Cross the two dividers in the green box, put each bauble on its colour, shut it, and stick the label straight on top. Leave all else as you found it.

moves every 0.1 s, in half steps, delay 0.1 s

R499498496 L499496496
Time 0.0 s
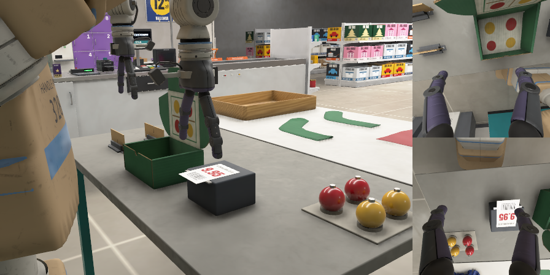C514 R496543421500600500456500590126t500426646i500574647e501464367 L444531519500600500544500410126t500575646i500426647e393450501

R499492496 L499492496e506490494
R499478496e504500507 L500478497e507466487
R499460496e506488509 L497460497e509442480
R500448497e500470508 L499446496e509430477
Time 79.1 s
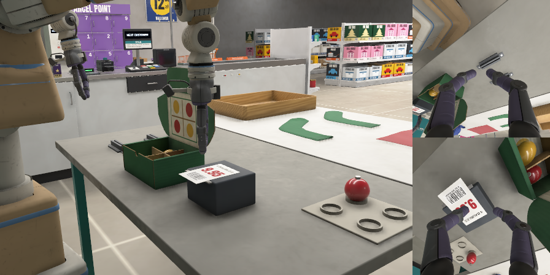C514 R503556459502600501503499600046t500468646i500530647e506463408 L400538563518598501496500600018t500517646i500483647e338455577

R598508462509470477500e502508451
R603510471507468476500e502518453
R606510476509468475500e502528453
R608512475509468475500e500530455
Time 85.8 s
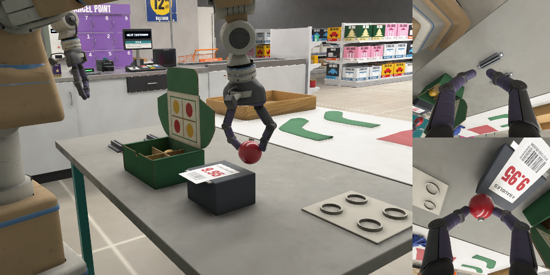C514 R515553455508599509410503543040t500471646i500528647e506463400 L400538563517598501496500600018t500517646i500483647e339455577

R397490538482482515500e495484589
R402492549487488510500e491488590
R408494558e487490586
R416496566
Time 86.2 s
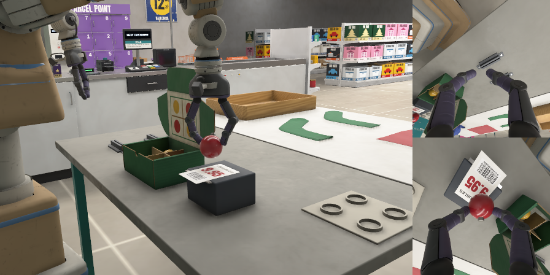C514 R498552463501600500406501535040t500471646i500528647e504460417 L400538563517598501496500600018t500517646i500483647e339455577

R420498573
R425500577500500503500
R426500584
R426500584
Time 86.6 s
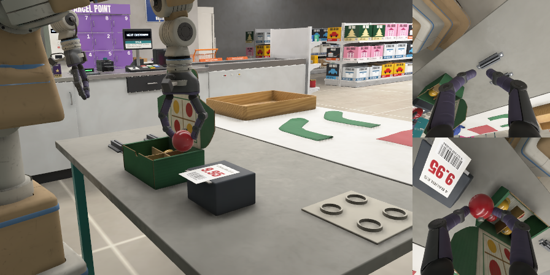C514 R482552479501600499406501535040t500471646i500528647e498461436 L400538563517598501496500600018t500517646i500483647e339455577

R427500583
R429500582
R430500580e433504580
R432500576
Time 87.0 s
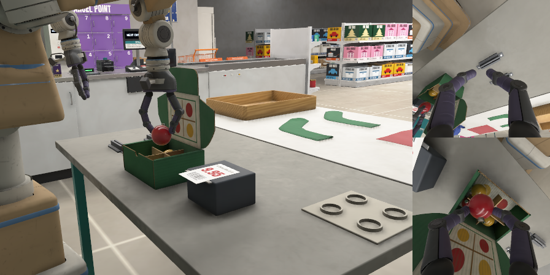C514 R467553496500600499406500535040t500471646i500528647e485462454 L400538563518598501496500600018t500517646i500483647e339455577

R440500568
R457500548
R474498528
R489498511
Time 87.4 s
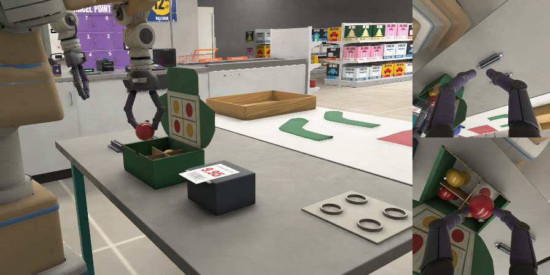C514 R455553510500600499406501535040t500471646i500528647e474463464 L400538563518598501496500600018t500517646i500483647e339455577

R496498501
hold
hold
hold
hold
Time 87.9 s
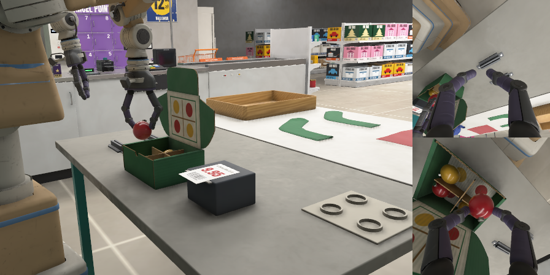C514 R455553511500600500406500535040t500471646i500528647e474464464 L400538563518598501496500600018t500517646i500483647e339455577

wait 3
R501498493
R503498492
hold
hold
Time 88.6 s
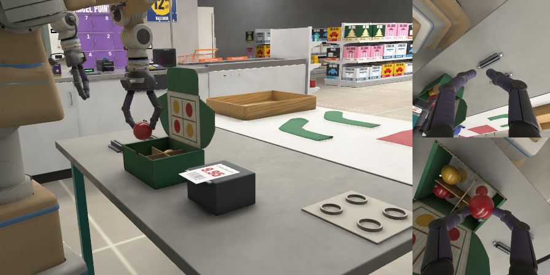C514 R455553510500600500406500535040t500471646i500528647e475464464 L400538563518598501496500600018t500517646i500483647e339455577

hold
R500510497
R500526497500498500500
R499546496
R497558497501498499500
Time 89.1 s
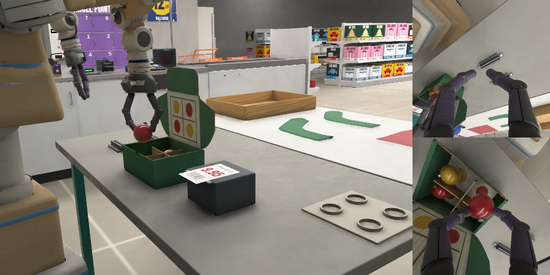C514 R455557510500600500406500534040t500471646i500528647e474467464 L400538563518598501496500600018t500517646i500483647e339455577

R497566497
R500566497
R500556497
R500540497
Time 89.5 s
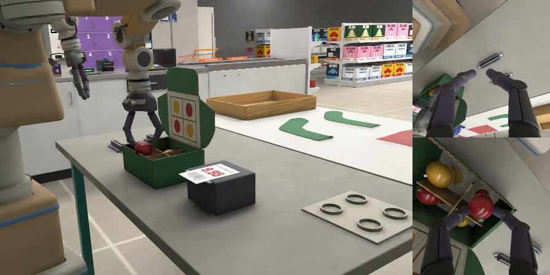C514 R455571510501600500406501534040t500471646i500528647e473477466 L400538563518598501496500600018t500517646i500483647e339455577

R500524497
R499516496
R500506497
hold
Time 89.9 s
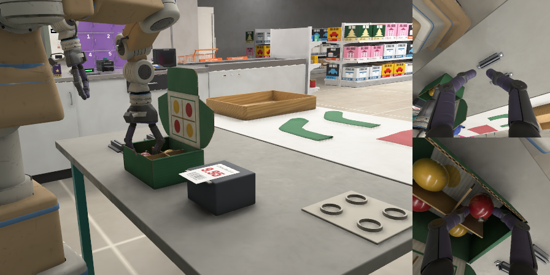C514 R455577510501600500406501534040t500471646i500528647e473480466 L400538563518598501496500600018t500517646i500483647e339455577

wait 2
Rt500504499i500495499
Rt500501500i500499500
Rt500498500i500502500
Rt500497500i500502500
Rt500498500
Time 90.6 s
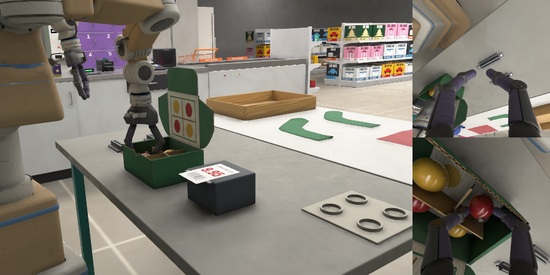C514 R455577510501600500406501534043t500470646i500529647e473479466 L400538563518598501496500600018t500517646i500483647e339455577

hold
Rt500501500
Ri500502500
hold
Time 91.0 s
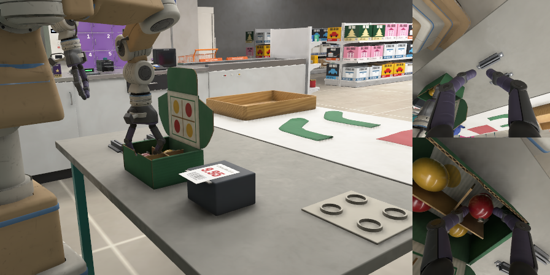C514 R455577510501600500406501534045t500469646i500530647e473480466 L400538563518598501496500600018t500517646i500483647e339455577

hold
R499484496
R500466497
R500442497e503458497
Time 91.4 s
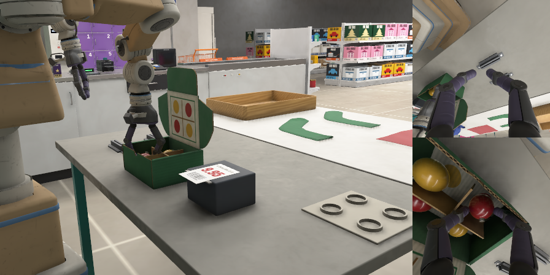C514 R455575510501600500406501534046t500469646i500531647e473478466 L400538563518598501496500600018t500517646i500483647e339455577

R500422497t500499500e506444494
R500418497e501442493
R500426497e503454492
R500448494e500470494
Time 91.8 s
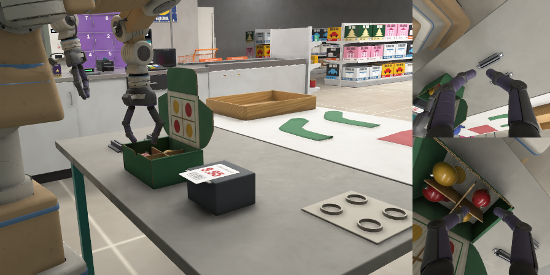C514 R455560510501600501406501534046t500468646i500531647e474467464 L400538563518598501496500600018t500517646i500483647e339455577

R500464497
R499482496
R500492497
hold
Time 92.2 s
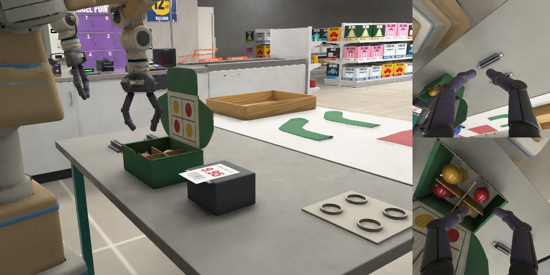C514 R455554510501600500406501534047t500468646i500531647e474464464 L400538563518598501496500600018t500517646i500483647e339455577

hold
B499500499
B490500489
B476501472
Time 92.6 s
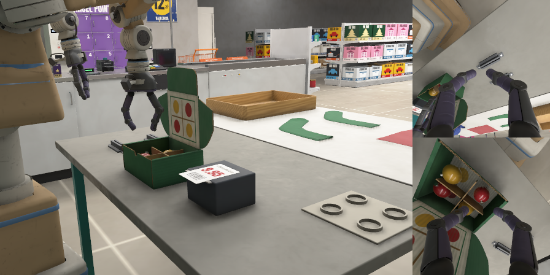C514 R455554510501600500406501534047t500468646i500531647e473464462 L400538563518598501496500600018t500517646i500483647e339455577

B462502456
B457502450
B463501457
B476500471
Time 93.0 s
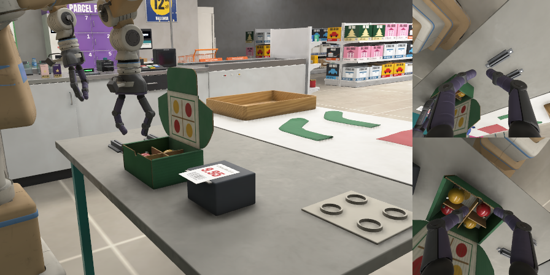C514 R448554488501600500411501546047t500468646i500531647e462464441 L401537548518598499510499600018t500517646i500483647e343455571

hold
hold
hold
hold
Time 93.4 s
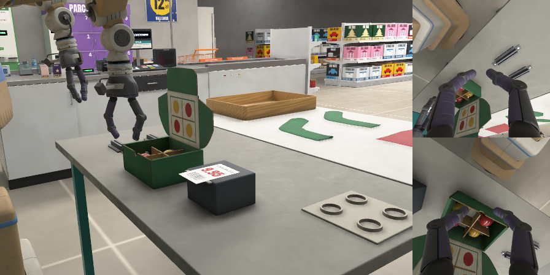C514 R449555487500600500412500548047t500468646i500531647e460464438 L403539548517599498512500599018t500517646i500483647e344455571

hold
hold
hold
hold
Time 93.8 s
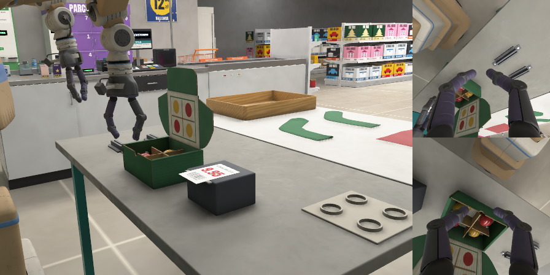C514 R448554486501600500412501548047t500468646i500531647e460464438 L402538547518598498512500599018t500517646i500483647e344455571

R504488496504496499500t500510500i500490500 L507500490499504496500t500504500i500496500
R510476493510490499500t500503500i500494499 L516504482496510493500
R520462492516482499500t500503500i500496500 L528512469493520487500
R527450490520476497500t500502500i500498500 L540520461490528484500
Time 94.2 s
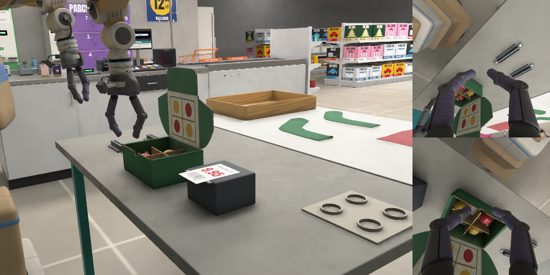C514 R450551486501600505410499544035t500473646i500525646e464461433 L404539545521598495517501599024t500521646i500480647e344457571

R533442490523472497500t500505499i500495499 L545522455489530480500
R534438492524472496500t500504500i500496500 L548524452487532479500
R534440489524472496500i500496499 L547522454487532479500
R533440490524472496500t500505499i500492498 L548522455487532479500
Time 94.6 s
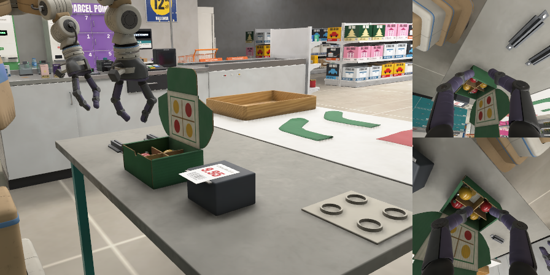C514 R457540485501598521403496525028t500477646i500522646e471454419 L414544536531593482538505592026t500521646i500479647e347464572

R535440490525470497500t500501500i500498500 L548524455487532479500
R534442492524470499500t500504499i500495499 L548524455487532479500e523534500
R535440490525470497500t500499501i500503502e519488428 L550524454487532479500e528534497
R535440490524472496500i500503501 L548524452487532479500e535536493
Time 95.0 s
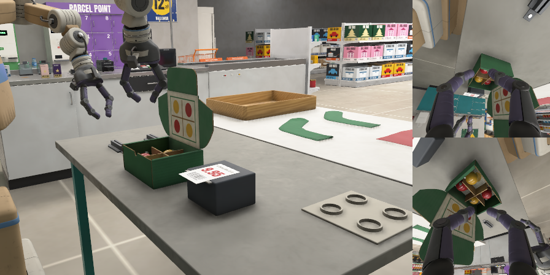C514 R464528484497593538400496503020t500480645i500517645e477452403 L425550527537586466559506580026t500521646i500479647e352471572

R535444493524472496500 L548522455487530479500
R538450499525472497500 L548526455486532480500
R540458506525472497500 L544522459486528480500
R544462513525470497500 L540520461487526482500
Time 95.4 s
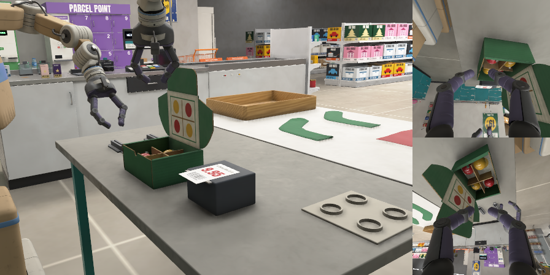C514 R471517484490585552401499483025t500479646i500521646e479452392 L435555517539577450576504565026t500521646i500479647e360479570

R545468520524470496500 L528514472492518486500
R545474526524472496500 L518506482496512490500
R549480533525472494500
R549486536525472497500 L500498497
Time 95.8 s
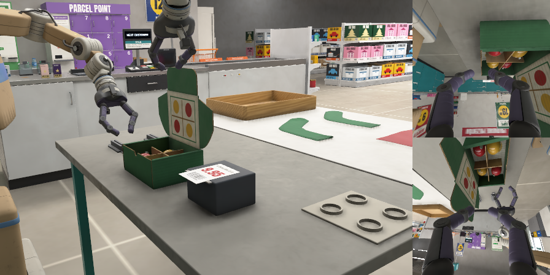C514 R481511489480575563407506463025t500479646i500521646e481456391 L441558512539571441584500555026t500521646i500479647e364483568

R546488536523474497500 L497498500500500500500
R541490533521476496500
R528490523516482496500
R515492513511490497500 L497498497
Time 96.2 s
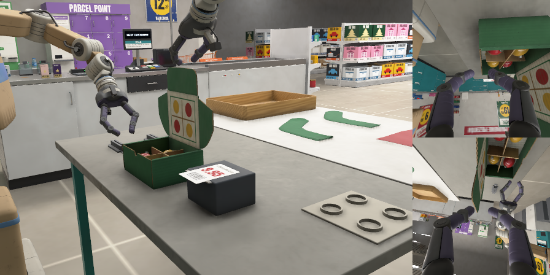C514 R490509497469566569416515448025t500479646i500521646e481459398 L441558512539571441584500554026t500521646i500479647e364483568

R507496504
R500498500
hold
hold
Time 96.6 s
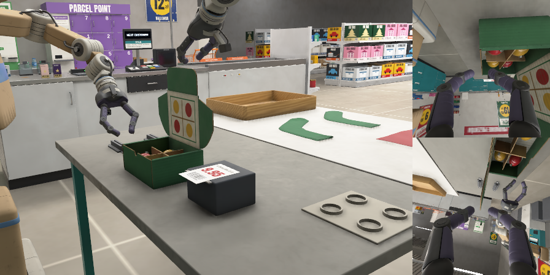C514 R492508498468564570417517446025t500479646i500521646e481460399 L441558512539571441584500555026t500521646i500479647e364483568

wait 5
R496498499 L500496497
hold
hold
L497498497
hold
R496498499 L499500496
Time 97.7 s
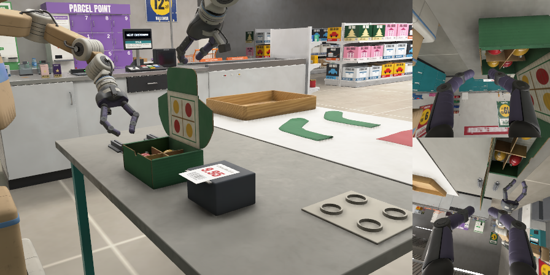C514 R492508498468564570417517446025t500479646i500521646e481460399 L441558512539571441584500555026t500521646i500479647e365483568

R493504507 L504508490
R490512516 L510518482
R486522525 L516530470
R483528531 L520536466
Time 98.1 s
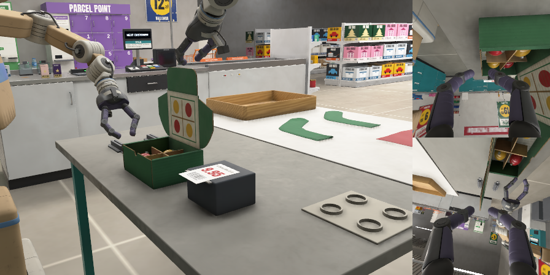C514 R491510501468564570417517446025t500479646i500521646e480462402 L443561509538571441584500554026t500521646i500479647e368486566

R481530532 L519536465
R483524528 L516530470
R486518520 L513524476
R489510514 L509516483
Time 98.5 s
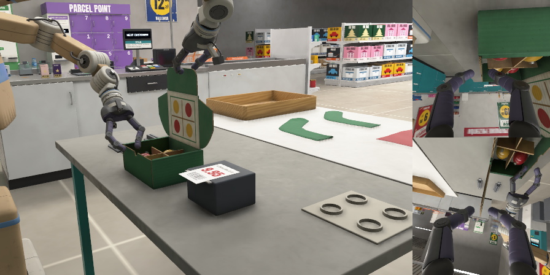C514 R488517508468564570417517446025t500479646i500521646e480465407 L447568503538571441584500554026t500521646i500479647e374491562

R494506506 L503508489
hold
hold
hold
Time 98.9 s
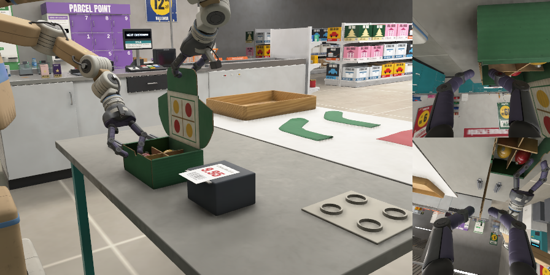C514 R487518509468564570417517446025t500479646i500521646e479466408 L448570501539571441584500555026t500521646i500479647e375492561

Rt500505500i500495500 Lt500495500i500505500
hold
Rt500505500 Lt500495500i500505500
Rt500505500i500495500 Lt500495500i500505500
Rt500505500i500495500 Lt500495500i500505500
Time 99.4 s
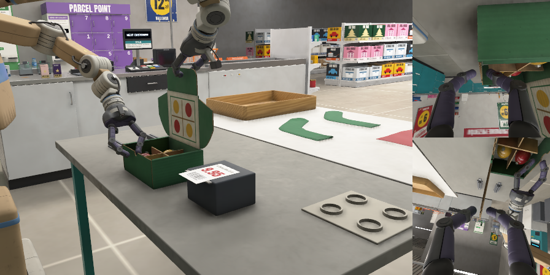C514 R487518509468564570417517446016t500484646i500516646e480466408 L448570501539571441584500555016t500516646i500484647e375492561

Rt500505500i500495500 Lt500495500i500505500
Rt500505500i500495500 Lt500495500i500505500
Rt500505500i500495500 Lt500495500i500505500
Rt500505500i500495500 Lt500495500i500505500
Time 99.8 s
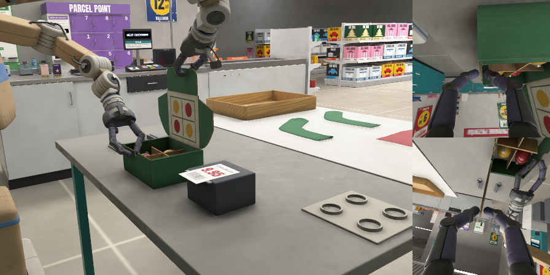C514 R487518509468564570417517446004t500490646i500511647e480466408 L448570501539571441584500555004t500510646i500489647e375492561

Rt500504500i500495500 Lt500501500i500505500
Rt500507496i500489495 Lt500496498i500507497
Rt500515492i500478488 Lt500488494i500518491
Rt500521487i500470480 Lt500480489i500527483
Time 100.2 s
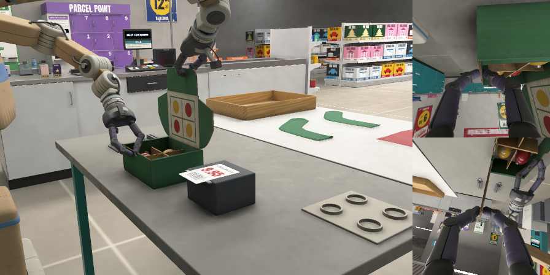C514 R487518509468564570417517446000t500493646i500508647e480466408 L448570501539571441584500555000t500509646i500493647e375492561

Rt500520488i500471482 Lt500479488i500528482
Rt500521488i500471482 Lt500479488i500528482
hold
hold
R480498489504500496500
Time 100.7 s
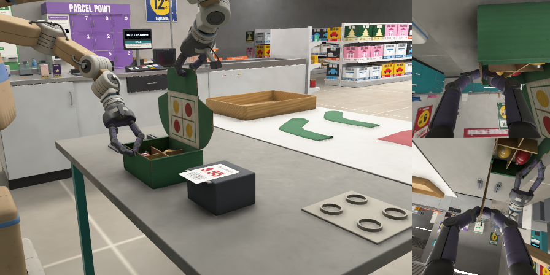C514 R487518509468564570417517446000t500494645i500507646e479466408 L448570501539571441584500555000t500507645i500494646e375492561

R463502477507500490500
R439510459513500479500
R424516449517500472500e516508414
R417526444520500469500
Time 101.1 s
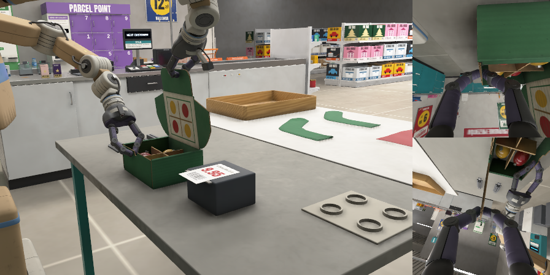C514 R477520503476561576421533449000t500494645i500507646e483467394 L448570501539571441584500555000t500507645i500494646e375492561

R427530452521500468500
R444530463523498466500
R461526474523498466500
R473524481520500466500
